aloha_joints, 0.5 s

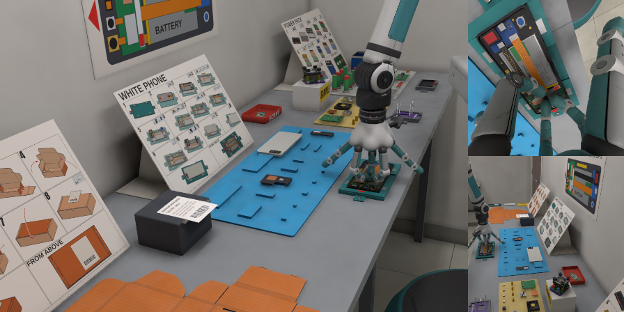R joints -32 31 128 2 22 -50, 396 217 23, -1 1 -100, 15 99 0, 14, tips 0 -15 132, 112 -36 130, 9 12 132, -9 12 133, -113 -37 129. Torso joints 705. Base. Camera 519 1361 576, 16 -90 -39, -99 -15 -6
[-0.564, 0.533, 2.227, 0.031, 0.385, -0.881, 0.09, 0.000, -0.015, 0.132, 0.112, -0.036, 0.130, 0.009, 0.012, 0.132, -0.009, 0.012, 0.133, -0.113, -0.037, 0.129, 0.705, 0.000, 0.000, 0.000]

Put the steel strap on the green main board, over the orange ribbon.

[-0.565, 0.548, 2.225, 0.032, 0.369, -0.881, 0.06, 0.000, -0.012, 0.132, 0.113, -0.037, 0.129, 0.007, 0.010, 0.132, -0.007, 0.009, 0.133, -0.112, -0.036, 0.130, 0.705, 0.000, 0.000, 0.000]
